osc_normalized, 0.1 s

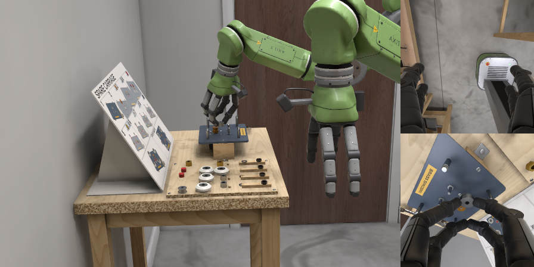R 564 -279 930, 22 -26 -94, 78 63 1, 15, tips 19 -15 146, 18 16 146, -18 5 142, -18 -5 142. L 385 364 1009, 0 0 -100, 0 -100 0, 126, tips 18 74 147, 18 -74 147, -18 -74 147, -18 74 147. Base. Camera 584 1164 1336, 2 -95 -30, -100 -1 -5

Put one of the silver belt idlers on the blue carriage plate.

[-0.041, -0.093, -0.013, 0.000, 0.000, 0.000, 1.00, 0.000, -0.014, 0.006, 0.000, 0.018, 0.012, 0.000, 0.017, 0.009, 0.000, -0.017, 0.009, 0.000, 0.000, 0.000, 0.000, 0.000, 0.000, -1.00, 0.000, 0.000, 0.000, 0.000, 0.000, 0.000, 0.000, 0.000, 0.000, 0.000, 0.000, 0.000, 0.000, 0.000, 0.000]
